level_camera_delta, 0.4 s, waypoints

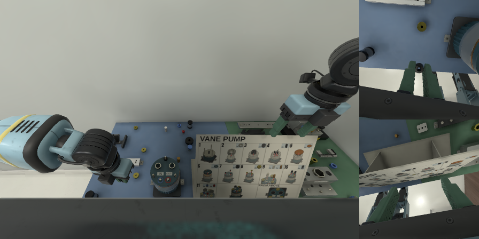R 325 302 240, 0 100 0, 100 0 1, 76. L -205 480 169, 0 100 0, 99 0 -15, 14. Base. Head 0 46. Camera 623, 0 72 70, 100 0 0

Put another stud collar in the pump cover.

R500501500500500500500 L631437521500520500486 B500500500
